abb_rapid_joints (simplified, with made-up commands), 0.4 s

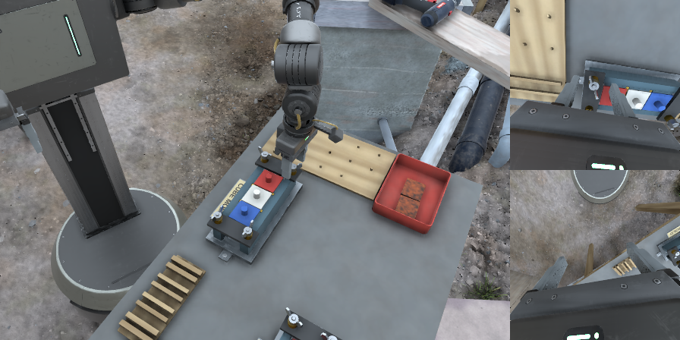R joints 142 20 -113 133 -53 33 -156, 361 -135 1138, 0 0 -100, 0 100 0, 110. L joints 108 50 -121 97 -71 9 -21, 519 414 943, 0 0 -100, 40 -92 0, 56. Torso joints 743. Base. Camera 1036 -22 1716, -54 34 -76, 53 85 1
T_ROB_R: MoveAbsJ [142.2,20.3,-113.3,133.0,-53.2,33.2,-156.4], v10, fine, tool0;
T_ROB_R: g_MoveTo 110.0;
T_ROB_L: MoveAbsJ [108.1,50.0,-121.2,97.2,-71.4,9.4,-21.1], v10, fine, tool0;
T_ROB_L: g_MoveTo 55.7;
Set_torso [743.4];
Set_base [0.0,0.0,0.0];

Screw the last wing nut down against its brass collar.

T_ROB_R: MoveAbsJ [142.3,20.3,-113.2,133.1,-53.2,33.2,-156.3], v10, fine, tool0;
T_ROB_L: MoveAbsJ [107.4,50.5,-121.3,97.5,-70.8,8.7,-21.2], v20, fine, tool0;
Set_base [0.0,0.1,0.0];
